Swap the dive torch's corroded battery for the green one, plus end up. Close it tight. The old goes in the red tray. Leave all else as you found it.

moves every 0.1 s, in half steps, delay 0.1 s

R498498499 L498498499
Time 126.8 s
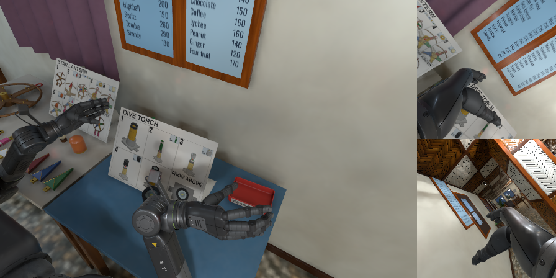C543 R530609323588497548543459419096t515488623i521606624m504606625r487607622l472604602e500683278 L416625414599490509510501400096t515512623i521394624m504394625r487393622l472396602e322691376

Lm500502500
Li498500500m500519499r500511501l500502501
R499498498 Li496500500m500544485r500542494l502524507
Li495500500m502554462r502563467l506554496
L499498498m502539457r503549448l507560468
Li498500500m502516471r502521458l505536455
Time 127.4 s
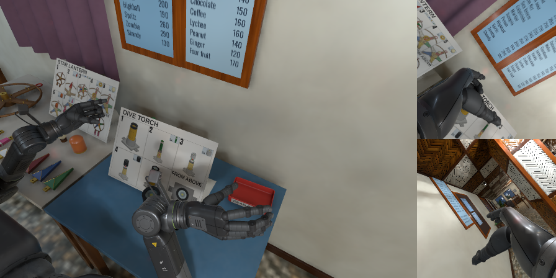C543 R530609323588497548543459419096t515488623i521606624m504606625r487607622l472604602e500683278 L416625415599490509510501400075t515512623i517395624m505448598r489451601l476440605e322691376

Ll501510466
Lm500501494
Lm500500495r500500498l500498495
Rm500498500 Lr500500498l500499497
Ri498500500m500481499r500489501l500498501 Lr500500498l501500498
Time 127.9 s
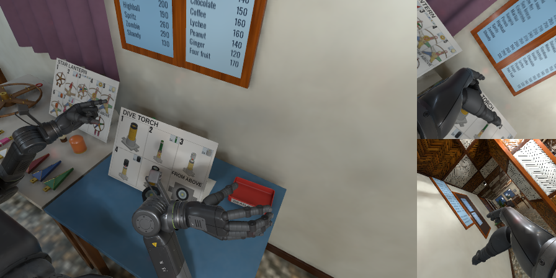C543 R530609323588497548543459419096t515488623i521606624m504606625r487607622l472604602e500683278 L416625414599490509510501400072t515512623i515394624m506456575r490461569l478461561e322691376

Ri496500500m500456485r500458494l502476507 Lr500500498
Ri495500500m502446462r502437467l506446496
Rm502461457r503451448l507440468
Ri498500500m502484471r502479458l505464455 Lr500499499
Rl501490466
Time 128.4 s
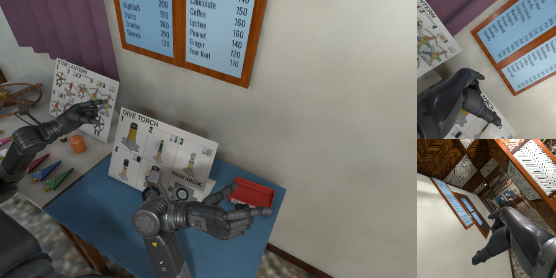C543 R530609323588497548543459419072t515488623i516604624m506545584r490540579l478540585e500683278 L416625414599490509510501400072t515512623i515394624m506456574r490461567l479461560e322691376

Rm500499494l500501485
Rm500500495r500500498
R497490497r500500498l500501497e469522528 L499490498e523510486
R495472496502500499500r500500498e413544570 L497472497e557514462
R495454494r500500498e365540604 L495454494502500499500e580506442
